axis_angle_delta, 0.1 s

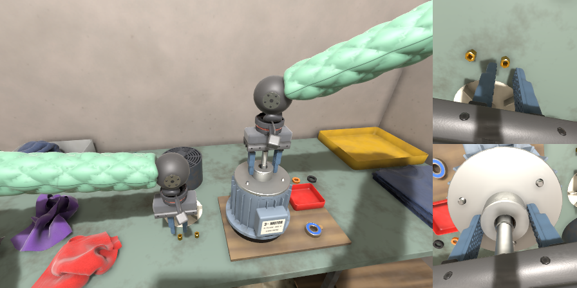R 543 -325 214, 0 0 -100, 22 97 0, 58. L 566 -79 48, 0 0 -100, 22 97 0, 23. Camera 146 -36 568, 81 -31 -50, -36 -93 0

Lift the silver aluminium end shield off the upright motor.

right position: 0.0 0.0 0.4; rotation: 0.95 0.19 -0.23 0.1; gripper: 4.8
left position: 0.0 0.0 0.7; rotation: -0.36 -0.77 0.52 0.1
